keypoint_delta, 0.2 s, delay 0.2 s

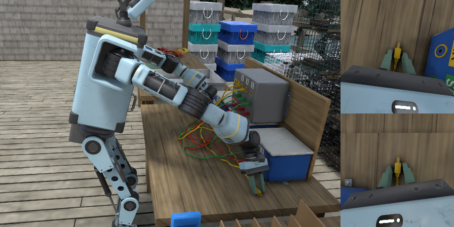R 383 723 953, 18 87 -47, -92 -1 -39, 30. L 247 723 1762, -7 87 49, 99 0 13, 27. Base. Camera 738, 1 38 92, 100 -3 0

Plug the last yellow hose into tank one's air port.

R500502500472500488527500512 L500502500474500497528500504 B500500500
